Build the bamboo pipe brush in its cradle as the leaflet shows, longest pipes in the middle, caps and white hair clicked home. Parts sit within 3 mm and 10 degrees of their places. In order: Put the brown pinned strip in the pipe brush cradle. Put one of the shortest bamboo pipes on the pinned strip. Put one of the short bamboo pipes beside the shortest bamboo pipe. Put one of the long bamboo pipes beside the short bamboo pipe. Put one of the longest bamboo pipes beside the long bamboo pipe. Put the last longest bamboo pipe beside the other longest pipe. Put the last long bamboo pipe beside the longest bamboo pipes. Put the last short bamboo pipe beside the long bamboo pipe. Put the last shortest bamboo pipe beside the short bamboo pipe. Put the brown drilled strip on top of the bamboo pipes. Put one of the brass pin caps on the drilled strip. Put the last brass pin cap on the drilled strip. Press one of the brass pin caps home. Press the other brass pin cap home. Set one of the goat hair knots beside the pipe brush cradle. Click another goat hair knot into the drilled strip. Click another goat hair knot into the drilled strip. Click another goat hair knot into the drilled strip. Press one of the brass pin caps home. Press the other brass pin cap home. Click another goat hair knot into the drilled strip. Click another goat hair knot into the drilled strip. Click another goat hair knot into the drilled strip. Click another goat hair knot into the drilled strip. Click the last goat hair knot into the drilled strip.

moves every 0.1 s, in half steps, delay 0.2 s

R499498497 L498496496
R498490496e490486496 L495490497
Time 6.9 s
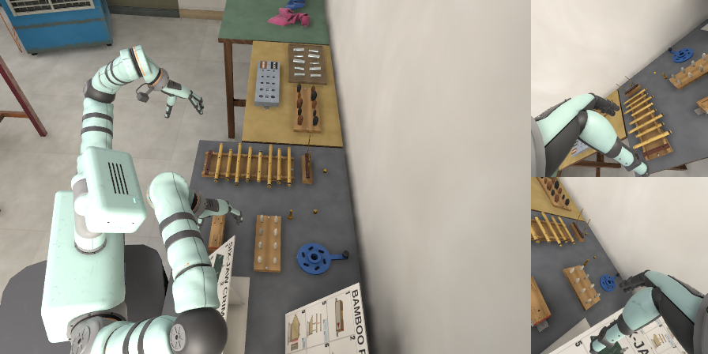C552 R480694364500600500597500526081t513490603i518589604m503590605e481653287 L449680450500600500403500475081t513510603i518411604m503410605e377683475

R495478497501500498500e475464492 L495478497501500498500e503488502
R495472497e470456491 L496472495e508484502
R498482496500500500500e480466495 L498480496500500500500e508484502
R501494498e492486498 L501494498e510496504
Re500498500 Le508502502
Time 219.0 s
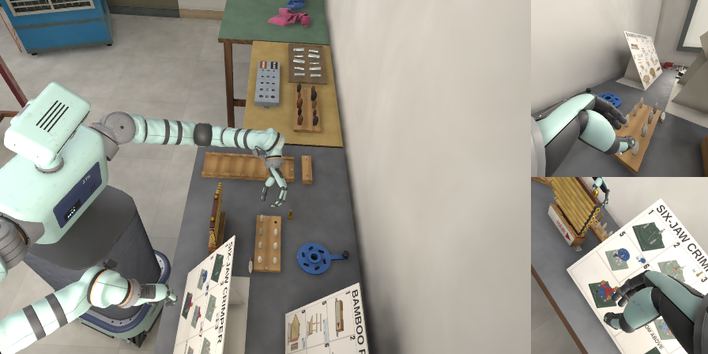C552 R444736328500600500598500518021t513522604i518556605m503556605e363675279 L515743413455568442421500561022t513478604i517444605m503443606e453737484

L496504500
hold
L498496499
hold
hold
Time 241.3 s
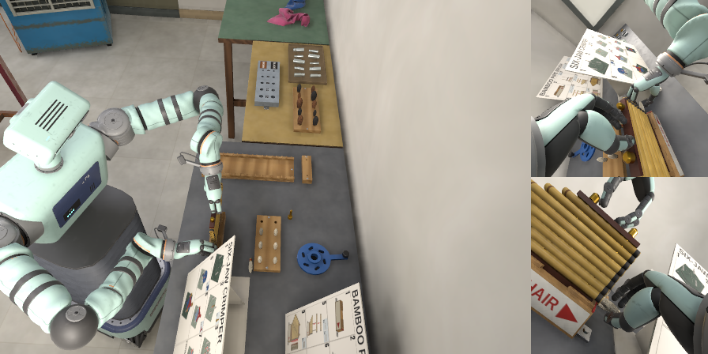C552 R471751371565575510576435493021t513522604i518556605m502555605e408703303 L473723396498600505469495595021t513477605i518444606m504444605e459697486

R478474494 L499478497
R463456484 L507464500499494502500i501489500
R446442469 L521464504491484506500i499507499
R439438453499500502500e449448450 L531476507486476508500i498512498
R442442441498498503500e431438444 L540494508483472508500i499512498
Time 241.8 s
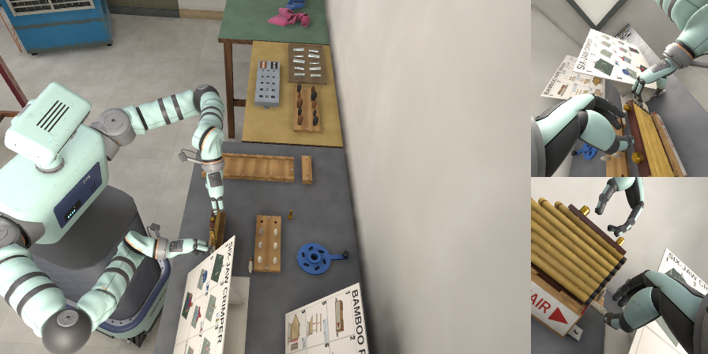C552 R466745369565575510576436493021t513522604i518556605m503556605e405699300 L475718396496600504466495594027t513477605i519430607m504444605e459694486

R451458435497496512500e416436442 L544504508482472510500
R464476433494494525500e412434453 L544508508482470510500i500503500
R472490438490492531500e416438465 L544510508482470510500e496510510
R480494445489492533500e426446478 L544508508480470509500e493516515
R484498450491492534500e438454486 L544508508480470509500
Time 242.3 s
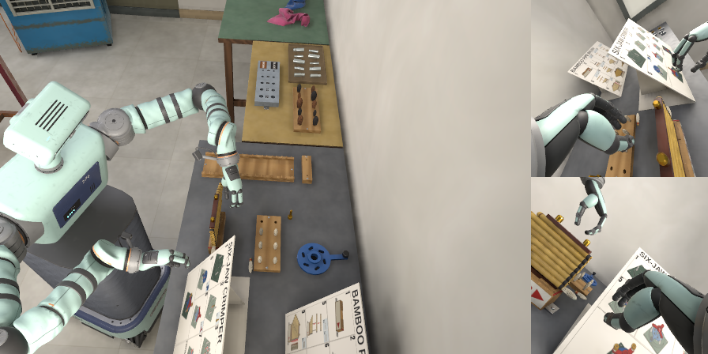C552 R453734352554583509584445498021t513522604i518556605m503556605e386683286 L486718398488598486442505581021t513477605i518444605m504444605e457696490

R485498451492490535500 L543506510481470507500
R483500452491490534500 L541508509483470508500
R484500453491490534500 L542508507482472510500
R487500452492492533500 L542510507482470510500
R488500455491492530500 L541512509480470509500
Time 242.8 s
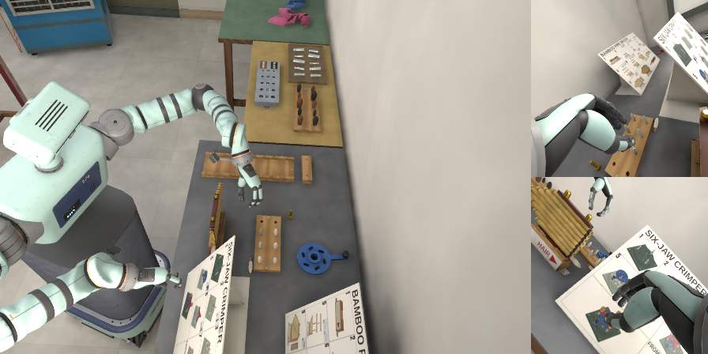C552 R447735339525597505596475510021t513522604i518556605m503556605e368671282 L499720399485592465421510561021t513477605i518444606m504444605e455700494

R487500464493492526500 L540516508480470509500
R490498475495494520500e502478513 L537522509482470510500
R493498484495496511500 L534534506482470510500
R496498495497498505500 L531544507481470507500
L526554507483470508500
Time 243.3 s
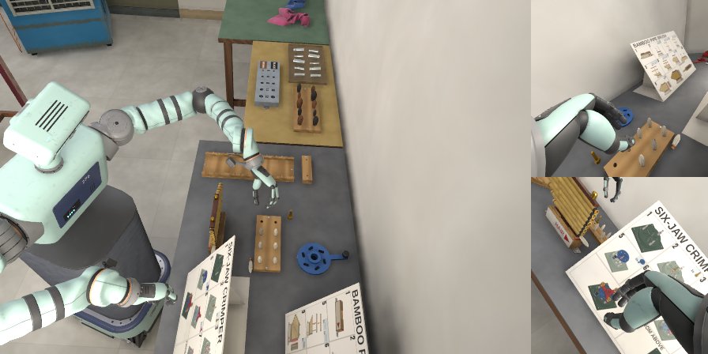C552 R444735329502600501599498517021t513522604i518556605m503556605e363663285 L510725400489583445407510534021t513477605i518444606m504444605e455704495

L523564505482470510500
L523568505482472510500
L521566504483472508500
L517554503484476507500
L511538502490482505500
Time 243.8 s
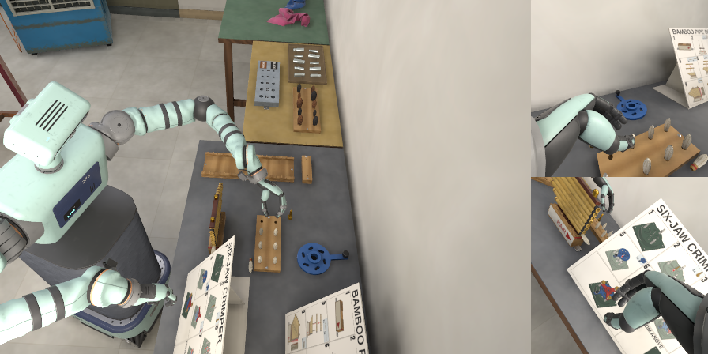C552 R443735328500600500598500518021t513522604i518556605m503556605e364663285 L518740401497573432400504509021t513477605i518444606m504444605e454714495

L503522502495490501500
L500506500498496499500
hold
R498498499
L497498501
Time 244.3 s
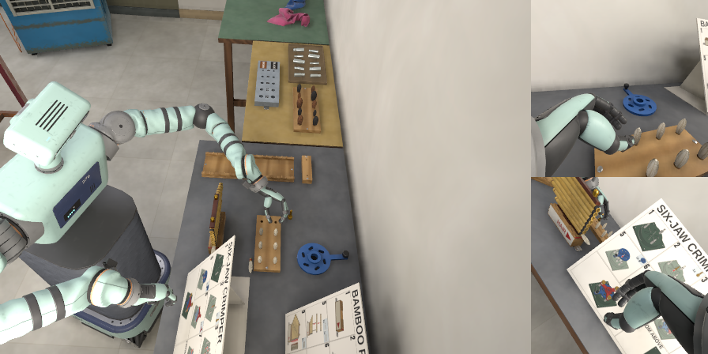C552 R443735328500600500598500518021t513522604i518556605m503556605e364663285 L521750401504567426400500495021t513477605i518444606m504444605e453722494

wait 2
R496496502
L497498501
hold
R497498501
L497496501
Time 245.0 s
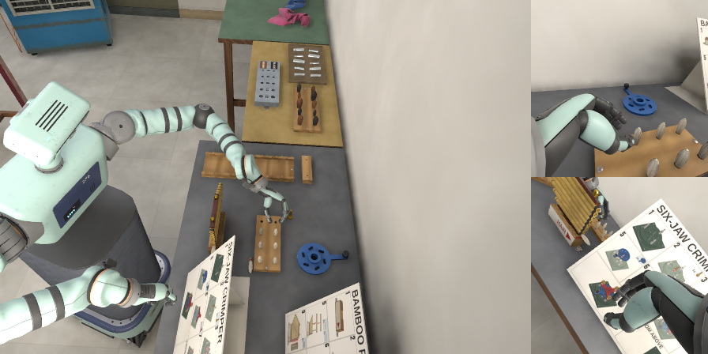C552 R443735328500600500598500518021t513522604i518556605m503556605e364663285 L521750402504567426400500495021t513477605i518444606m504444605e453722494

L498498499
L499508486
L499520471
L500524469
L500520474
L498510485
hold
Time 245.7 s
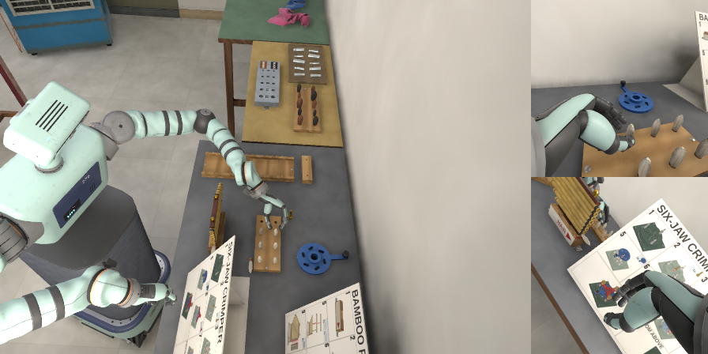C552 R443735328500600500598500517021t513522604i518556605m503556605e364663285 L521753397504567426400500495021t513477605i518444606m504444605e454726490

hold
hold
Lt500495500i500506500m500505500
hold
Lt500495500i500506500
Lt500495500i500507500m500505500
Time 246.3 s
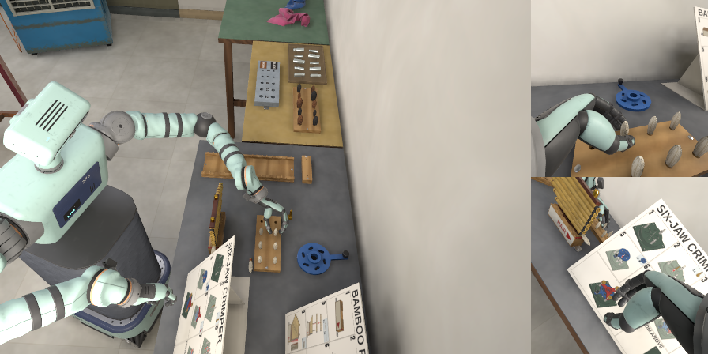C552 R443735328500600500598500518021t513522604i518556605m503556605e364663285 L522756395504567426400500495019t513477605i518445606m504445605e454727488

Lt500495500i500506500m500505500
Lt500497500i500506500m500505500
Li500504499m500500499
Lt500492497i499506497m500501499
L498498499t501487496i499509496m500502499
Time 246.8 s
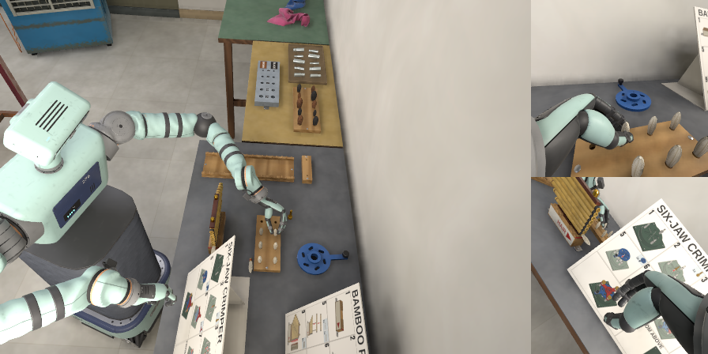C552 R443735328500600500598500518021t513522604i518556605m503556605e364663285 L522756395504567426400500495007t513472605i518452607m504452606e454727488

Lt502484494i499508496m500503499
L497486501t502486495i499505497m500502499
L497464501i499504497
L494438499505500499500t502487496
L486414496514502499500t503487496i500506497
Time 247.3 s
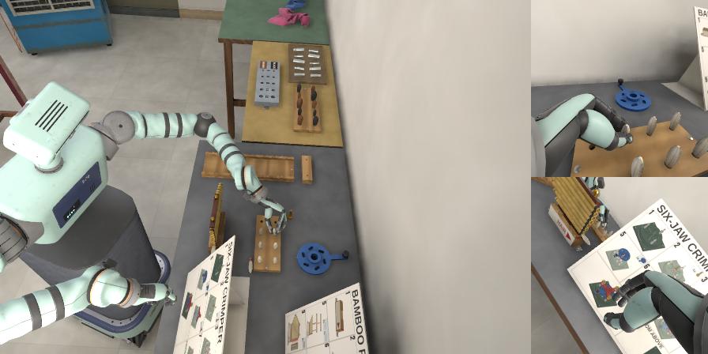C552 R443736328500600500598500518021t513522604i518556605m503556605e364663285 L522755395504567426400500495006t512473605i518456606m504453605e455727488

L479404492524506499500e522428488
L471406489532508498500t502488496i500509496m500504498
L470410488534508498500i499508497
L467410489534508498500
L461416488536508499500
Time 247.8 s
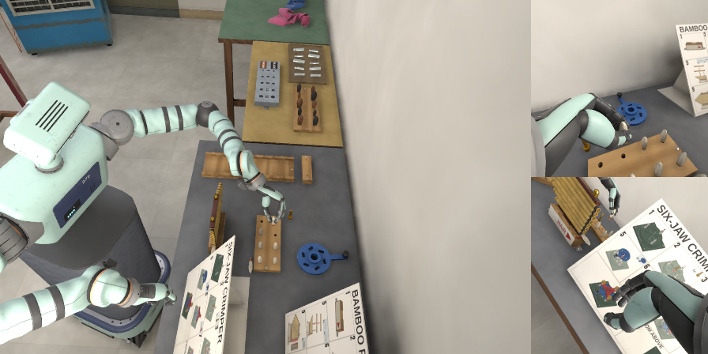C552 R443735328500600500598500517021t513522604i518556605m503556605e364663285 L519736394503576435400502497004t513469604i518454606m503451605e459712487

L452426487536510499500
L438438486534510498500
L423450484535508496500
L413464482534508498500
L402478480533508499500
